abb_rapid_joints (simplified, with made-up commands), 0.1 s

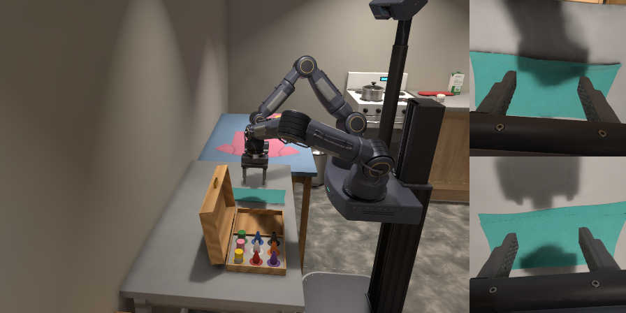R joints -13 44 -7 97 -12 42 -73, 490 -120 113, 0 12 -99, -100 0 0, 70. L joints 7 62 45 90 -65 69 -27, 490 33 111, 0 0 -100, 100 -1 0, 70. Torso joints 579. Base. Camera 436 1380 783, 9 -92 -38, -99 -10 0
T_ROB_R: MoveAbsJ [-13.1,43.6,-7.2,97.1,-12.1,41.7,-73.3], v10, fine, tool0;
T_ROB_R: g_MoveTo 69.9;
T_ROB_L: MoveAbsJ [7.4,62.0,45.3,89.9,-64.7,69.2,-27.2], v10, fine, tool0;
T_ROB_L: g_MoveTo 70.4;
Set_torso [579.4];
Set_base [0.0,0.0,0.0];

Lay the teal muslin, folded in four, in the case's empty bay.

T_ROB_R: MoveAbsJ [-13.0,44.1,-7.2,97.0,-12.1,41.4,-73.2], v20, fine, tool0;
T_ROB_L: MoveAbsJ [7.3,62.3,45.0,89.9,-64.9,68.9,-26.8], v20, fine, tool0;
Set_base [0.0,0.1,0.0];
